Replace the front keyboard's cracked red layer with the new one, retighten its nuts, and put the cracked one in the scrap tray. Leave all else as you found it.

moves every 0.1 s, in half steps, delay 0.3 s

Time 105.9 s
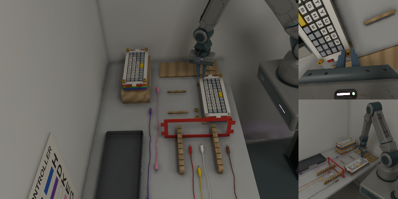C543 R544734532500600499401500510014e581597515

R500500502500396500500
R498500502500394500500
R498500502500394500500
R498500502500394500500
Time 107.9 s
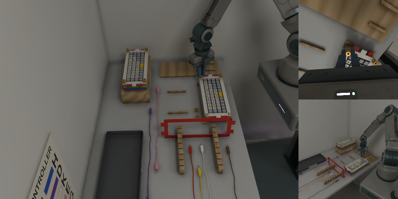C543 R544733533500600500577500563014e596609556

R500500500498438500500
hold
R502500500500496500500
hold
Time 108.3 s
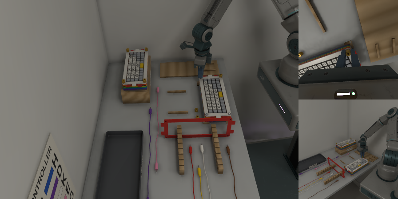C543 R544733533500600500522500598014e599613561

hold
hold
hold
hold
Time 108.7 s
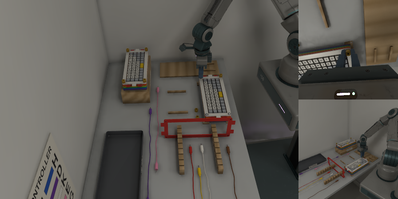C543 R544733533500600500511500599014e599613562

hold
hold
R502498500
R502496500
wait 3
R502484498500520500500
R500472498500544500500e511476483
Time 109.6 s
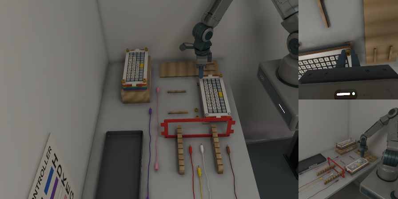C543 R544733533500600500512500599014e599613562

R492478497502570500500e500476476
R487492494502590500500
R485498492500602500500
R487498492500606500500
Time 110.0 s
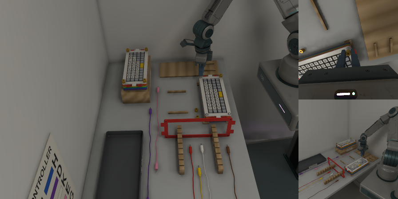C543 R544729533500600500540500591014e600609559

R487498494502608500500
R485500494502610498500
R483500491502610500500
R485500492500608500500e477488462
